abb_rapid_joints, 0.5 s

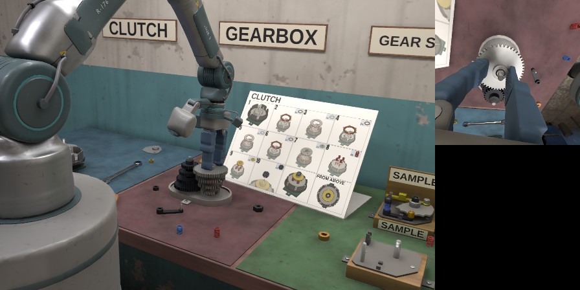R joints -11 44 100 0 43 -90, 559 102 103, -11 -2 -99, -98 -18 12, 36. Torso joints 261. Base. Camera -215 -680 497, 69 66 -29, 70 -71 2
MoveAbsJ [-10.9,44.2,99.7,0.1,42.6,-89.8], vmax, fine, tool0;
g_MoveTo 36.4;
Set_torso [261.3];
Set_base [0.0,0.0,0.0];

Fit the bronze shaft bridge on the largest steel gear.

MoveAbsJ [-12.7,37.3,103.7,1.1,45.4,-83.7], vmax, fine, tool0;
Set_base [0.1,0.2,0.0];
